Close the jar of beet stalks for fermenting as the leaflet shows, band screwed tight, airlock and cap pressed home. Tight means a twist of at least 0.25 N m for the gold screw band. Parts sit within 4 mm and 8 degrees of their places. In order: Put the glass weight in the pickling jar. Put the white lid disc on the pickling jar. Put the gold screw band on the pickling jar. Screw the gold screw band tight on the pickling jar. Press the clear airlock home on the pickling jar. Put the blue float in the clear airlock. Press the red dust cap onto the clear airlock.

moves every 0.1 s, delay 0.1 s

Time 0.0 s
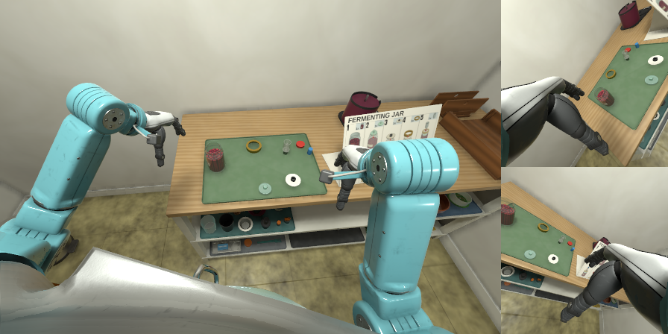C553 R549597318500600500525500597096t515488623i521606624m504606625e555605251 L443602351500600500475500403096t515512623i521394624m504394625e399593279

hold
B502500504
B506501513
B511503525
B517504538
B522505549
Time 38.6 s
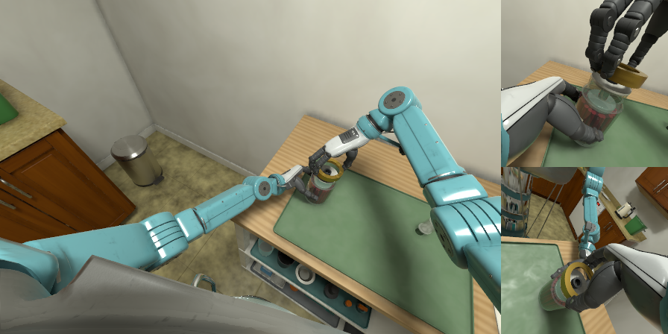C553 R556618343499600499400499490070t515504624i524589625m506589625e583574280 L552644344584550479476500403072t515495625i520406628m504410625e452602286

R500511500
R500508500
R500505500
hold
hold
R501502500500514500500t501516499i499492500m500491499e511511487
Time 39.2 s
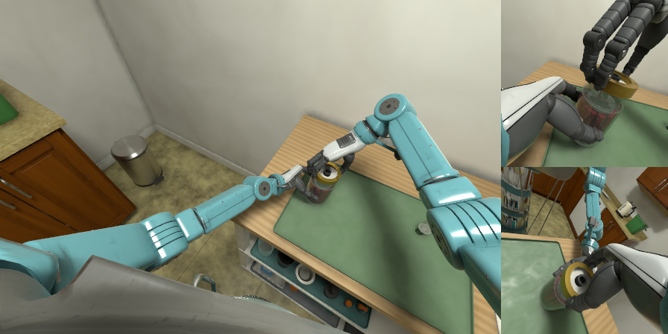C553 R555622343500600500400500490070t515504624i524589625m506589625e582574280 L552644344584550479476500403071t515495625i520406628m505410625e452602286

R501502500500530500500t501513500i499494500m500492500
R501502499500543500500t500511500m500493500
R501502499500551500500t500509500i499496500m500494500
R501502500500555500500t500507501m500495500
R501502500500556500500i500497501
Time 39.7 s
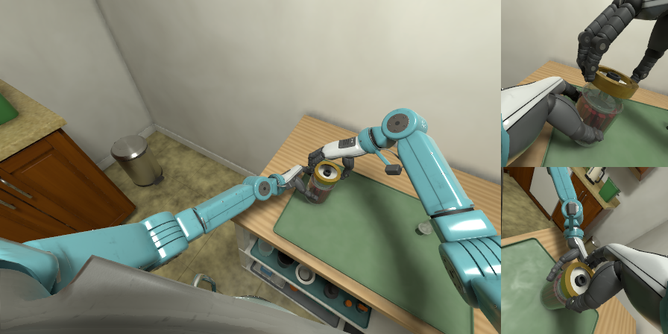C553 R555622343500600500410500544070t515504624i524589625m506589625e588586267 L552644344584550479476500403071t515495625i520406628m505410625e452602286

R501502500500556500500t501506501e487526474
R501502500500556500500t501509500i499495500m500494500 Lt501470497i501508501m499509499
R501503500500556500500t501516500i499492500m500491499
R501503499500556500500t501525498i499488499m500487498e479508500
R500502499500556500500i499489500e491495512
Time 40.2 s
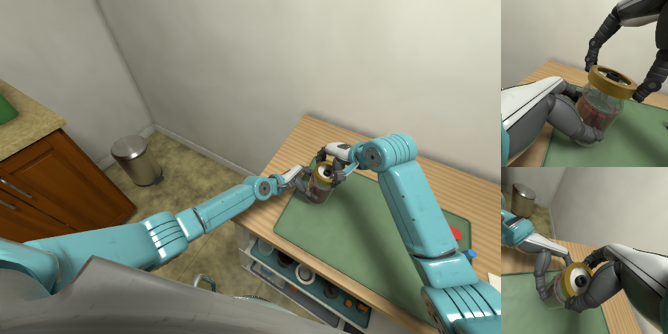C553 R555622344500600499488501599070t515504625i524589626m506589625e581598255 L552644344584550479476500403071t515495625i520406628m504410625e452602286

R501502500500556499500t501521499i499490500m500489499e489490522
R501502500500556499500t501517499i499492500m500490499
R501502500500556499500t501514500i499493500m500492500e459493525
R501502499500556500500t501512500i499495500m500493500e460486528
R501502500500555500500t501510500i499496500m500494500e467477531
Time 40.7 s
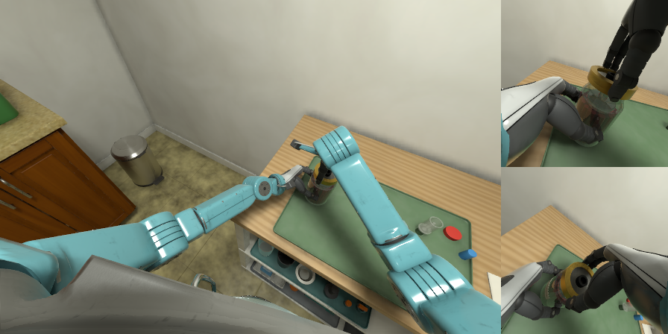C553 R556623344499600500577501564070t515504624i524588625m507589625e569595265 L552644344584550479476500403071t515495625i521406628m504410625e453602286

R501501500500549499500t501509500m500495500e457480524
R501501500499539499500i499497501e450485515
R499502498499522499500t501508501m500497500
R500501499500508499500i500498500
Rt501509501i499496500m500495500
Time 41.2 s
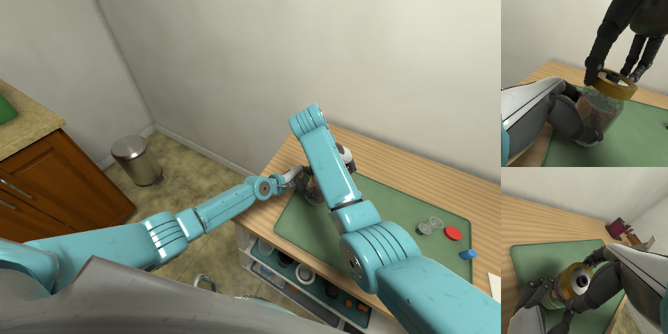C553 R556623343500600500600500494071t516503624i524589626m507589625e549587275 L552643344584550479476500403071t515495625i521406628m504410625e453602285

Rt501514500i499494500m500493499
Rt501520499i499492500m500491499
Rt500510500i500496500m500495500
Rt500499500i501500500m500500501
R500501499500498500500t500498500i500501500m500501500
R500501500500496500500t500498500i500502500m500502500
R500501500500489500500t500498500i499503500m500503499e513506495
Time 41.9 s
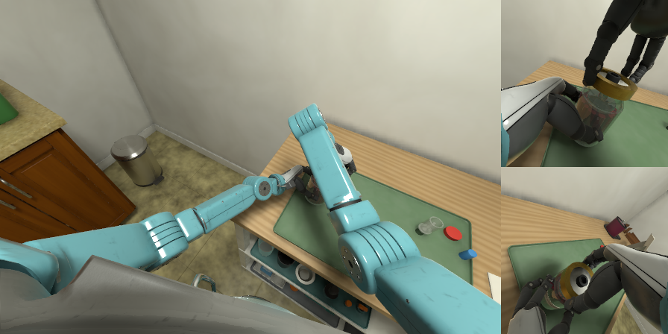C553 R556623343500600500600500495074t516501624i524590626m507590626e549587275 L552644344584550479476500403071t515495625i521406628m504410625e452602286

R500500500500478500500t500497500i500503500m500503500e529509492
R500499500500466500500t500496500i500505500m500506500e545511488
R500500500500457501500t499497500e551511484
R500500500499451501500t499499500i500503500
R500500500500449501500
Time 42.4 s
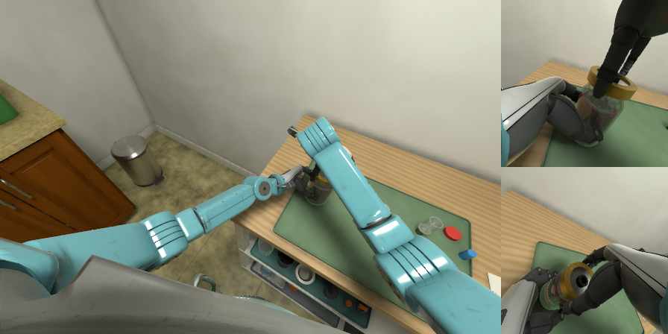C553 R556623343500600500588500547084t515497624i524595626m507596625e565592270 L552644344584550479476500403071t515495625i521406628m504410625e452602286

R499499500500448501500i500501500
R499499500500448501500e546496480
R500499500500449501500
R501499500501449501500
R500498501501449501500
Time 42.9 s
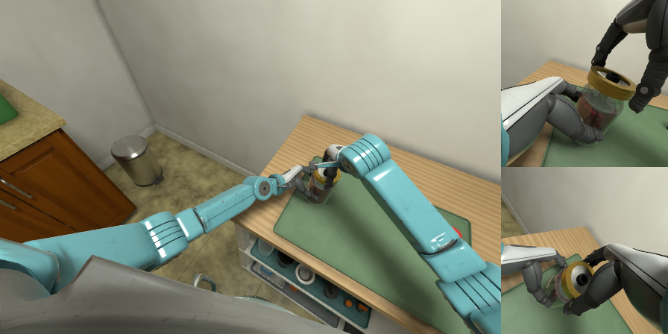C553 R555624343501600499515501599085t515497624i524597626m507597625e588592260 L552644344584550479476500403071t515495625i521406628m504410625e452602286

R500498501500449501500
R501498501500449502500
R501498501500449502500
R501498502501449502500
R500498502501449501500
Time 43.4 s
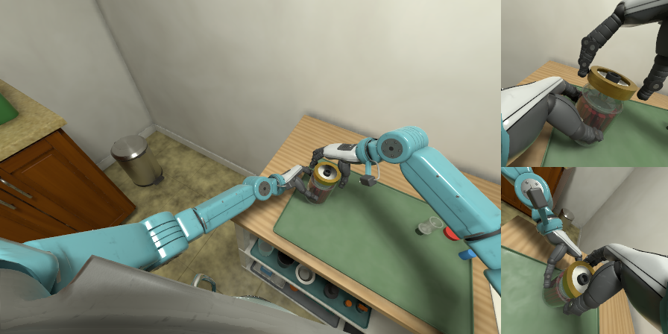C553 R556623343501600499424501564085t515497624i524597626m507597625e600580263 L552644344584550479476500403071t515495625i521406628m504410625e452602286

R499498502500449501500
R500499501500449501500
R499499501500452501500
R499499501501459500500
R500499500501472499500
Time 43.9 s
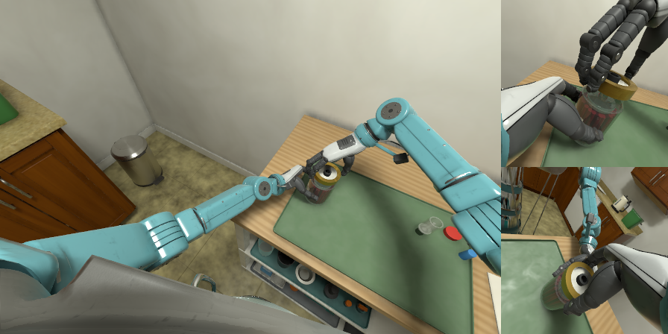C553 R555623343499600499400499490085t515497624i524597626m507597625e589571278 L552644344584550479476500403071t515495625i521406628m504410625e452602286

R500500500500487499500 Lt500470497m500509499
hold
hold
hold
R501500500500501500500t500506500i500496500m500495500
hold
